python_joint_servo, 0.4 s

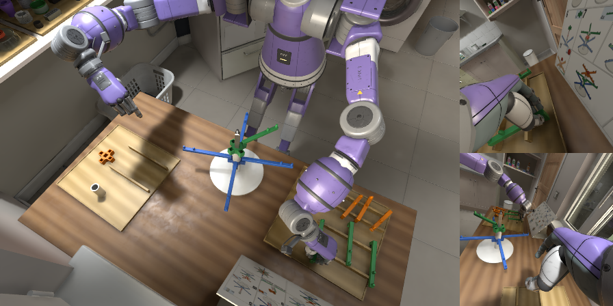R joints 95 58 -58 70 117 -88 -45, 516 -297 317, -17 20 -97, 46 88 10, 29, tips 15 16 124, 15 77 126, 7 43 74, -10 40 66. L joints 99 25 -119 47 69 -77 132, 599 358 51, 8 4 -100, 10 -99 -3, 7, tips 15 -35 124, 24 -57 125, 6 -57 125, -10 -41 58. Torso joints 480. Base. Camera 841 196 918, -45 -24 -86, -46 89 -1
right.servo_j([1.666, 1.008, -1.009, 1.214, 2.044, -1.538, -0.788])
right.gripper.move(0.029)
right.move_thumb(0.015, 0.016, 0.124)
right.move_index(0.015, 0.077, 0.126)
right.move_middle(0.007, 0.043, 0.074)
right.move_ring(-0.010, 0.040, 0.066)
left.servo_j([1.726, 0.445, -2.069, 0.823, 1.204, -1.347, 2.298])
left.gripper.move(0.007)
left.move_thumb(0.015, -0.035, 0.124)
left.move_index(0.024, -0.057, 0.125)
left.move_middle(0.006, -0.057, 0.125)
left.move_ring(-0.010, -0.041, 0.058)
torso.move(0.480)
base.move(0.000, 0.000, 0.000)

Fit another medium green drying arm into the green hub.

right.servo_j([1.672, 1.010, -1.006, 1.219, 2.044, -1.539, -0.784])
right.gripper.move(0.028)
right.move_thumb(0.015, 0.016, 0.125)
right.move_ring(-0.010, 0.041, 0.066)
left.servo_j([1.884, 0.560, -2.134, 1.163, 1.163, -1.370, 2.336])
left.gripper.move(0.000)
left.move_thumb(0.018, -0.059, 0.114)
left.move_index(0.021, -0.044, 0.120)
left.move_middle(0.005, -0.046, 0.119)
left.move_ring(-0.010, -0.042, 0.057)
torso.move(0.479)
